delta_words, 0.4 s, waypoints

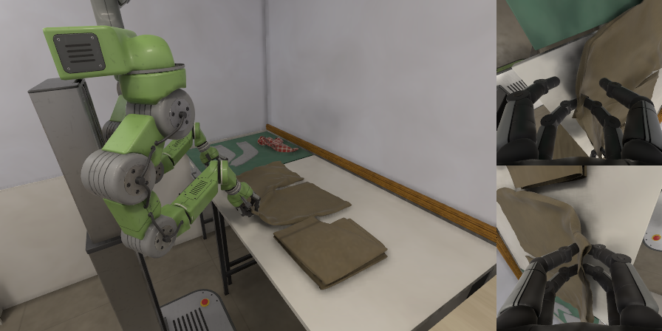R -18 604 841, 40 84 35, -77 52 -37, 0, tips 19 -5 145, 18 10 146, -18 11 145, -18 -5 143. L -170 601 1135, 42 90 -5, 90 -41 14, 59, tips 18 37 146, 18 -37 147, -18 -3 146, -18 11 148. Base. Camera 684, -3 44 90, 100 6 0

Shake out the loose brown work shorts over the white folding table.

R down 35t500523486i500465477m500467479r500529481 L left 1 down 34 tipaway 0 close 1i500500500m500536473r500459471 B500500500
